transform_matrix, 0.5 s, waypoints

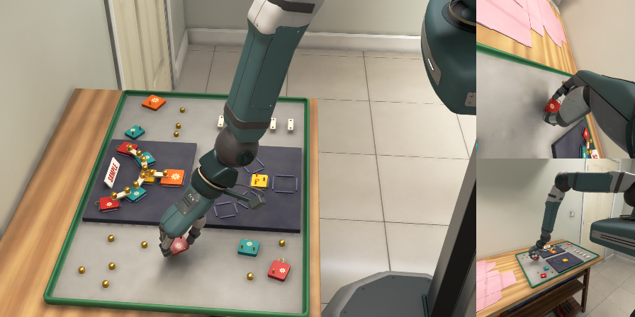R 584 279 50, 16 -15 -98, 73 69 2, 20, tips 15 22 125, 15 70 125, 6 44 65. Base. Camera 392 1045 945, 8 -75 -66, -100 -10 -1
matrix: -0.670 0.725 0.161 0.584 0.710 0.689 -0.147 0.279 -0.217 0.016 -0.976 0.050; gripper: 0.020; thumb: 0.015 0.022 0.125; index: 0.015 0.070 0.125; middle: 0.006 0.044 0.065
base: 0.000 0.000 0.000

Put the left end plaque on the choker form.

matrix: -0.483 0.867 0.118 0.521 0.868 0.493 -0.065 0.192 -0.114 0.071 -0.991 0.066; gripper: 0.006; thumb: 0.016 0.030 0.123; index: 0.016 0.063 0.125; middle: 0.006 0.044 0.067
